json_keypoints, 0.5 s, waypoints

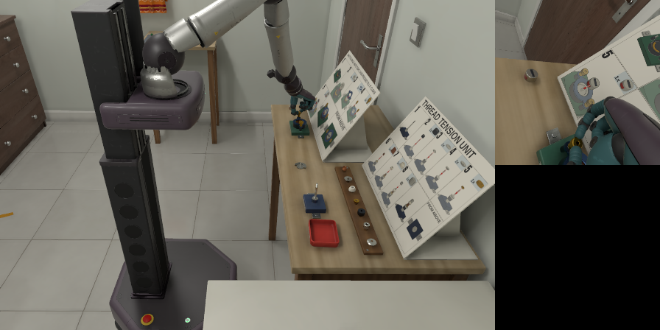R 503 343 870, 1 0 -100, 75 66 0, 3, tips 18 33 106, 19 59 108, 6 44 63, -10 41 57, -21 40 52. Base. Camera 306 -1030 1563, -1 82 -57, 100 1 1
{"arm": {"points": [502.4, 343.6, 989.6, 494.5, 335.4, 869.6, 511.9, 350.8, 869.7], "thumb": [17.9, 33.1, 106.4], "index": [19.4, 58.6, 108.2], "middle": [6.2, 44.1, 63.2], "ring": [-9.7, 40.8, 57.1], "little": [-21.5, 40.2, 51.6]}, "base": [0.0, 0.0, 0.000]}

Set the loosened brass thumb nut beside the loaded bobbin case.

{"arm": {"points": [502.2, 343.5, 996.1, 495.3, 336.5, 876.1, 510.3, 349.7, 876.1], "thumb": [18.7, 41.7, 102.0], "index": [20.5, 49.4, 102.4], "middle": [6.2, 44.9, 62.5], "ring": [-9.8, 42.7, 55.7], "little": [-21.1, 40.2, 51.4]}, "base": [-0.4, 0.0, 0.000]}
